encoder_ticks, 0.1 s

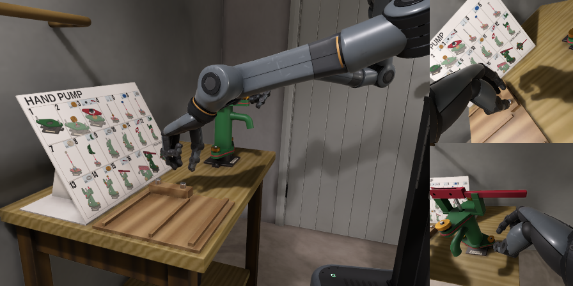R joints -14 21 -30 122 -4 -48 73, 488 -101 172, 24 59 -77, 93 -38 0, 10, tips 17 28 123, 25 65 125, 6 44 75, -13 40 67. L joints 29 50 -45 78 56 -37 5, 639 309 81, -1 0 -100, -93 37 1, 24, tips 17 -26 124, 25 -67 125, 6 -67 125, -13 -40 67. Torso joints 751. Base. Camera 472 1016 326, 13 -96 -26, -99 -14 1
1885,2291,1707,3432,2008,1500,2881,10,17,28,123,25,65,125,6,44,75,-13,40,67,2372,2615,1537,2931,2686,1627,2102,24,17,-26,124,25,-67,125,6,-67,125,-13,-40,67,751,0,0,2048

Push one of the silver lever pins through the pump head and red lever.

1884,2291,1707,3434,2007,1499,2881,10,17,27,123,25,65,125,6,43,74,-13,40,67,2378,2599,1526,2887,2708,1654,2055,24,17,-26,124,25,-67,125,6,-67,125,-13,-40,67,751,0,0,2048
